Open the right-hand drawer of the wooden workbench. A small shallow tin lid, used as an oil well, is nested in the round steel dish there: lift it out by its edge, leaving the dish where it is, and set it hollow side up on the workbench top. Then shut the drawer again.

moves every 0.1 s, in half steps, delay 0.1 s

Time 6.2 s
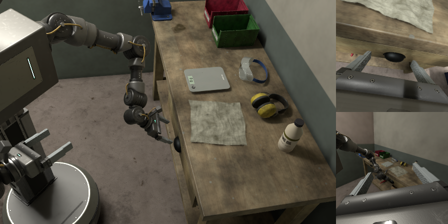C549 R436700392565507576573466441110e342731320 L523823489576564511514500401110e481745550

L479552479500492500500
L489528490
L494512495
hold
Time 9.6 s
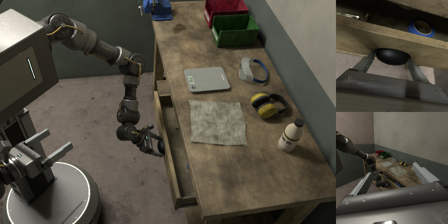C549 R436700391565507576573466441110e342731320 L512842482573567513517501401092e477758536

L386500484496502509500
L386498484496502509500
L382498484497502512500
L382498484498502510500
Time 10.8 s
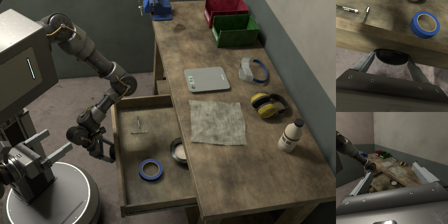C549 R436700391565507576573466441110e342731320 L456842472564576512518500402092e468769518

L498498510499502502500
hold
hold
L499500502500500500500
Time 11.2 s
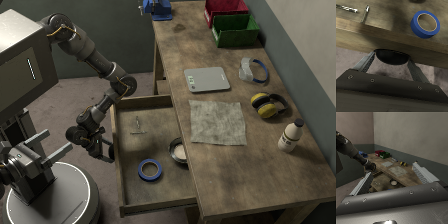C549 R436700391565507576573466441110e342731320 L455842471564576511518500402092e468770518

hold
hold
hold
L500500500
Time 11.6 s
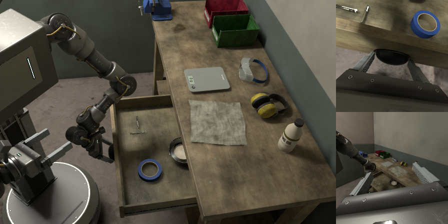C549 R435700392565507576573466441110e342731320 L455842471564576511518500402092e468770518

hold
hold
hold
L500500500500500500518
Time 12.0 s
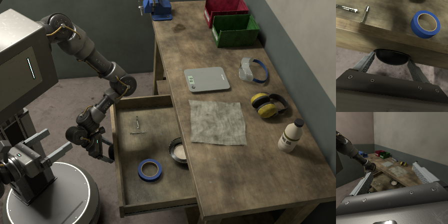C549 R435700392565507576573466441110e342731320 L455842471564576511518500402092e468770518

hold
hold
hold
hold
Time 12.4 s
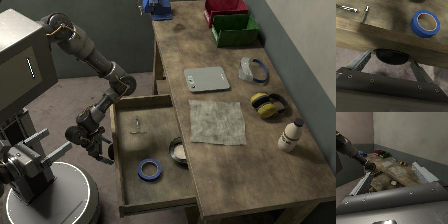C549 R435700392565507576573466441110e342731320 L455842471564576511518500402110e468770518

L496488503500502500500
L492472507
L487448509500506504500
L484426510499510511500
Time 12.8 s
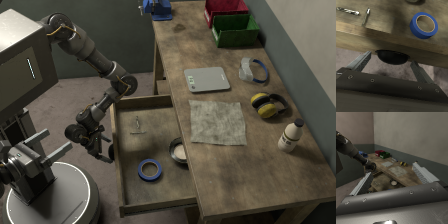C549 R435700392565507576573466441110e342731320 L454840472564576511517500401110e469769518

L483414512499516517500
L486420516499520522500e530464549
L489436515500520520500e524468547
L492454512498516514500e515476538
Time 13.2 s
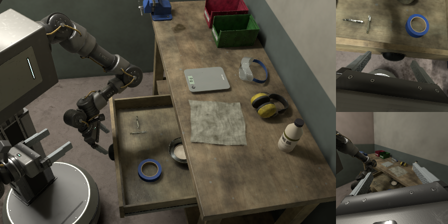C549 R435700392565507576573466441110e342731320 L451825474556583504507500400110e474763526

L497474507498510508500
L499488502
hold
hold
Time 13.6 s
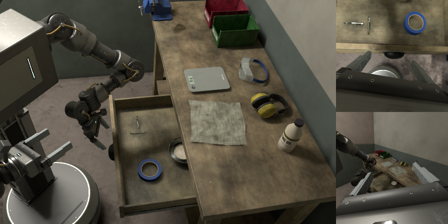C549 R435700392565507576573466441110e342731320 L450818476550587499499500400110e476760531

hold
L519498498501502498460
L542496495500506496460
L575494491499510493460
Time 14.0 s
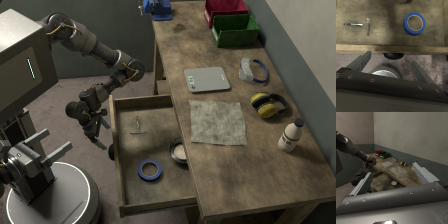C549 R435700392565507576573466441110e342731320 L452818475551586499498500400110e476760531

L598494489498514490460
L614498488497518488460
L620502486495520487460
L621510482495520487460
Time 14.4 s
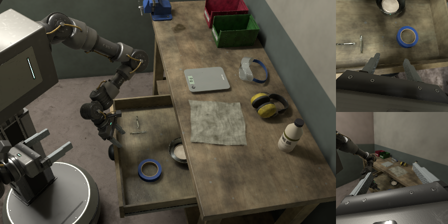C549 R435700392565507576573466441110e342731320 L472817473556582493488499401058e480753539

L619516481495518487463
L611520484497518488500
L605522488497516488500e444538544
L607526489497516488500e466522526
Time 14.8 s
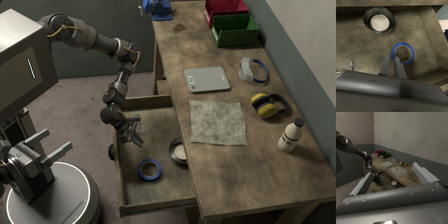C549 R435700392565507576573466441110e342731320 L494821470561577484476499403014e474754550

L612528487497518488500
L615530486497518488500
L611530484496518489500
L588524486495516491500
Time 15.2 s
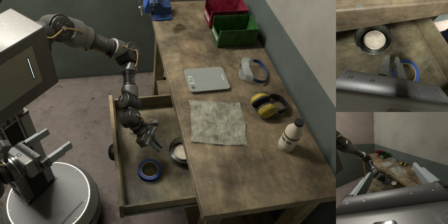C549 R435700392565507576573466441110e342731320 L517826467565571475465500406014e471756552

L560516491497510492500
L531510495498506495500
L515504496
hold
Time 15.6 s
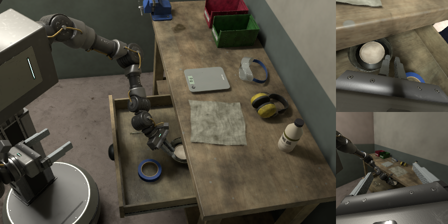C549 R435700392565507576573466441110e342731320 L528829466567568470458500409014e473756549

hold
hold
L512512503
L526524506
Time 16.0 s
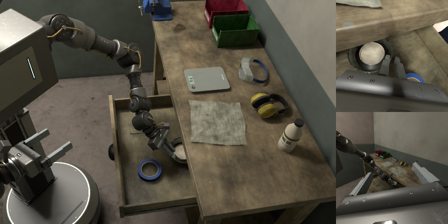C549 R435700392565507576573466441110e342731320 L529830466567568469458500409014e473756549

L541540506
L548546507
L543546507
L532538506
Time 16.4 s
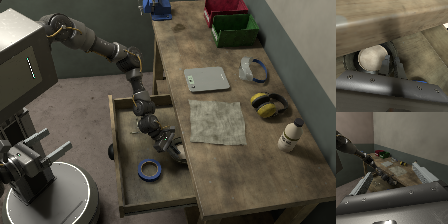C549 R435700392565507576573466441110e342731320 L537838467567568469458500409014e473758544

L519530502
L511522501
L505514503
hold
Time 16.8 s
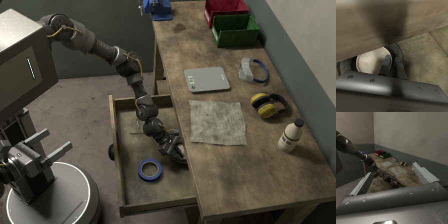C549 R435700392565507576573466441110e342731320 L541843467567568469458500409014e473760540

hold
hold
L498500499500500500486
hold
hold
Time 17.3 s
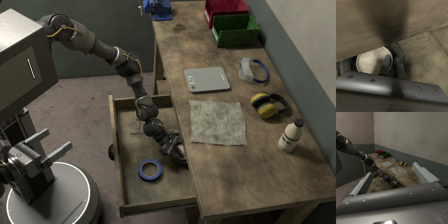C549 R435700392565507576573466441110e342731320 L541844468567568469458500409013e473761539

hold
L500496500
L496486498
L492472498
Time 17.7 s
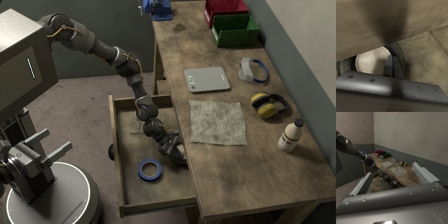C549 R435700392565507576573466441110e342731320 L540843468567568469458500409002e473761539

L487456498
L479446497
L460442492
L441442490
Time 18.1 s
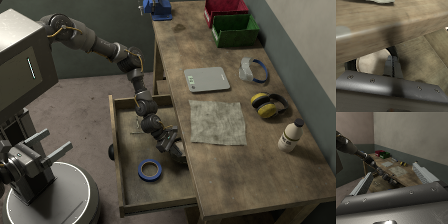C549 R435700392565507576573466441110e342731320 L538836467567568469458500409002e474757544

L431446487
L431454487
L447468490
L463480494
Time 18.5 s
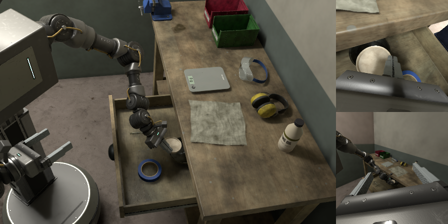C549 R435700392565507576573466441110e342731320 L524824465567568469458500409002e474754550

L482490496
hold
hold
hold
L499482497500506500500
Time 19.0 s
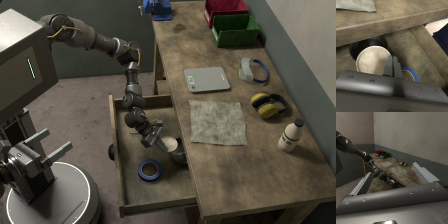C549 R435700392565507576573466441110e342731320 L520823464567568469458500409002e473754551

L499462493500512500500
L501434489500522500500
L501414485500530500500
L508404479500536500500
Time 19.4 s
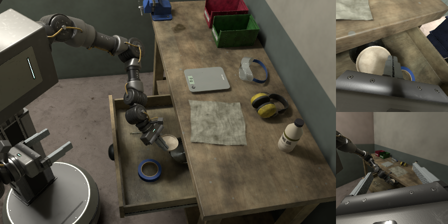C549 R435700392565507576573466441110e342731320 L520816463564568464451500413002e475750554

L515410474502538501500
L536432466501538503500
L557458458501540503500
L579482451499540502500
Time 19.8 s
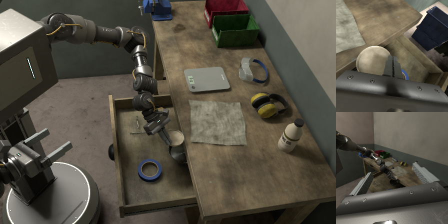C549 R435700392565507576573466441110e342731320 L523799458554568450431501427002e481739557

L588500449500538500500
L595506448500538500500
L595510448500538500500
L585516452500534500500
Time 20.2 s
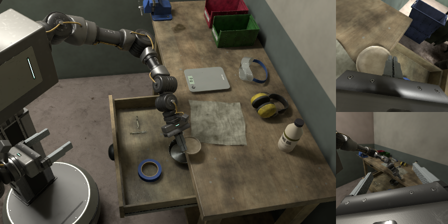C549 R435700392565507576573466441110e342731320 L541798448538568437414500449002e487736546

L572524459501528498500
L545534475501518498500
L519540492
L504536502
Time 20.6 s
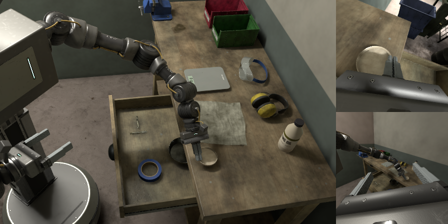C549 R436700391565507576573466441110e342731320 L555802439524568431406500467002e493735527

L500522504
hold
L499506502
hold
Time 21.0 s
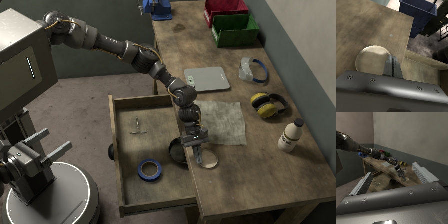C549 R435700392565507576573466441110e342731320 L555807440525568431406501467001e492737524

hold
hold
L499502502499500502518
hold
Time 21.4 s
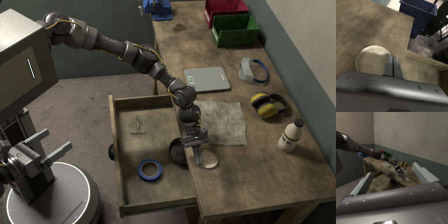C549 R435700392565507576573466441110e342731320 L555807439525568431406501467002e492737524

L500502500
hold
hold
hold
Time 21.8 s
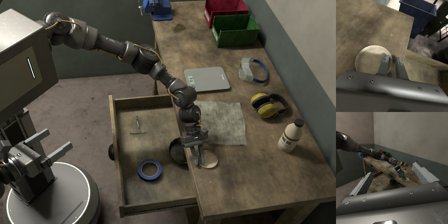C549 R435700392565507576573466441110e342731320 L555808439524568431406500467020e492738524

L497482501
L491464500502498501500
L469454505502492501500
L440458509502486501500
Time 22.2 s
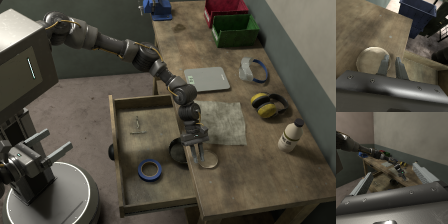C549 R436700392565507576573466441110e342731320 L554803439525568431406500466020e492736526

L414480519503478504500
L399500521503472504500
L390516521503470504500
L389518520502470505500
